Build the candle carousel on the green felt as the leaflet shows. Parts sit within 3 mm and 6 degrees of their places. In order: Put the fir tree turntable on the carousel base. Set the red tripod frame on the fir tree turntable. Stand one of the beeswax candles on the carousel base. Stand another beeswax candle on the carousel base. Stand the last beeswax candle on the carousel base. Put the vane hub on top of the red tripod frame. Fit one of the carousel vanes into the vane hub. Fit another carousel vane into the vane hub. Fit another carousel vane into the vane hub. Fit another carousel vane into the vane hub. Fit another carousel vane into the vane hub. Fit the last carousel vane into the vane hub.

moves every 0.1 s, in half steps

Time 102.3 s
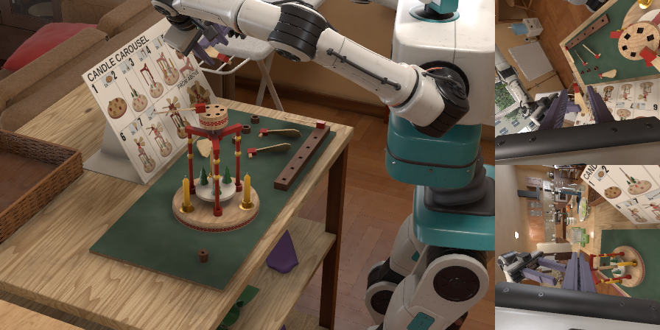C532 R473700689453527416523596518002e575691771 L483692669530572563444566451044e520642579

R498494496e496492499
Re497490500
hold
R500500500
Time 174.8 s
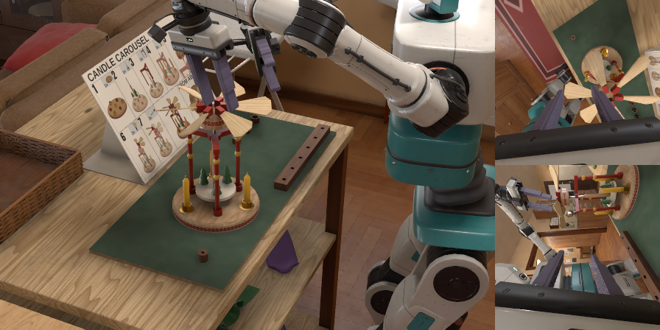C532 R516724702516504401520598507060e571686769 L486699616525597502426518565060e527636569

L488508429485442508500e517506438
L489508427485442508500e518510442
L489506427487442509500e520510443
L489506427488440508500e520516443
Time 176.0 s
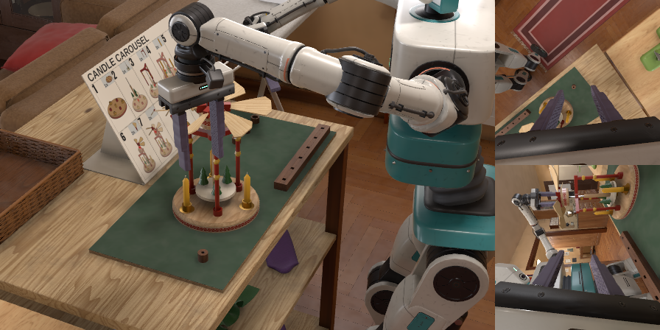C532 R516724702516504401520598507060e571686769 L478702568502600501421502439060e542646534

L491500434498460506500
L494500452499474504500
L495500469499486502500
L497500485497494500500
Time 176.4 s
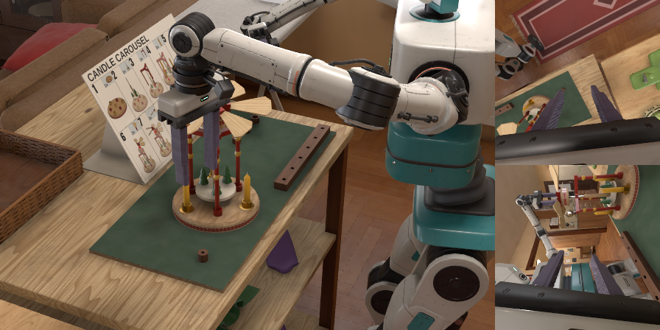C532 R516724702516504401520598507060e571686769 L476702558500600500433500426060e545648530

hold
L500500500500500500500
hold
hold
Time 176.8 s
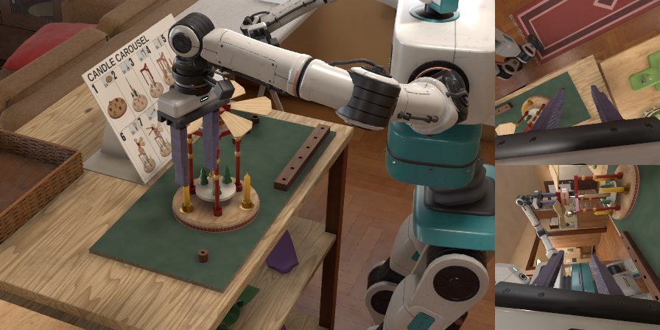C532 R516724702516504401520598507060e571686769 L476702558500600500433500426060e545648530

hold
hold
hold
hold
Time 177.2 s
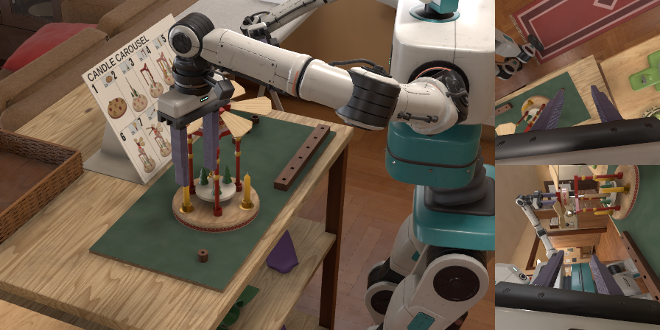C532 R516724702516504401520598507060e571686769 L476702558500600500433500426060e545648530

hold
hold
hold
hold
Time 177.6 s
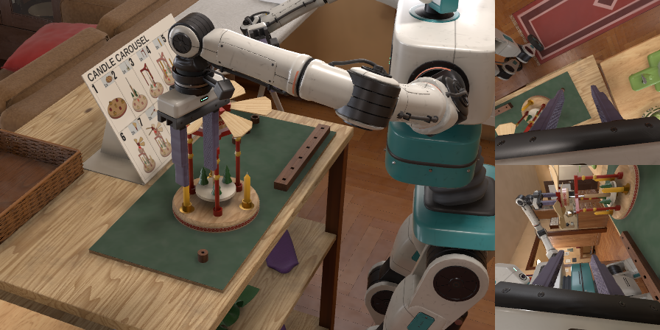C532 R516724702516504401520598507060e571686769 L476702558500600500433500426060e545648530

done
